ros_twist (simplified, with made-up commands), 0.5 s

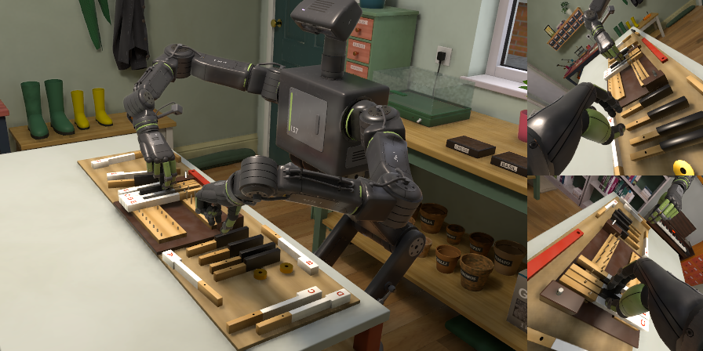R 472 -97 71, -1 3 -100, 0 100 3, 14, tips 15 32 125, 24 61 126, 6 61 126, -10 43 56, -22 42 51. L 507 254 119, 0 -23 -97, -8 97 -23, 19, tips 15 -30 124, 24 -64 126, 6 -64 126, -10 -40 66, -21 -39 60. Base. Camera 1024 1142 675, -53 -75 -40, -83 56 4

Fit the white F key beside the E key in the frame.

right_twist: {linear: {x: -0.003, y: -0.109, z: 0.063}, angular: {x: 0.01, y: 0.01, z: -0.99}}
right_gripper: {position: 0.019}
right_thumb: {thumb_x: 0.000, thumb_y: -0.003, thumb_z: -0.001}
right_index: {index_x: -0.001, index_y: 0.002, index_z: -0.002}
right_middle: {middle_x: 0.000, middle_y: 0.004, middle_z: -0.001}
right_ring: {ring_x: 0.000, ring_y: -0.006, ring_z: 0.013}
right_little: {little_x: 0.000, little_y: -0.004, little_z: 0.011}
left_twist: {linear: {x: 0.000, y: -0.001, z: 0.001}, angular: {x: 0.00, y: 0.00, z: 0.00}}
left_gripper: {position: 0.018}
left_thumb: {thumb_x: 0.000, thumb_y: 0.000, thumb_z: 0.000}
left_index: {index_x: 0.000, index_y: 0.000, index_z: 0.000}
left_middle: {middle_x: 0.000, middle_y: 0.000, middle_z: 0.000}
left_ring: {ring_x: 0.000, ring_y: 0.000, ring_z: 0.000}
left_little: {little_x: 0.000, little_y: 0.000, little_z: 0.000}
cmd_vel: {linear: {x: 0.000, y: 0.000}, angular: {z: 0.000}}
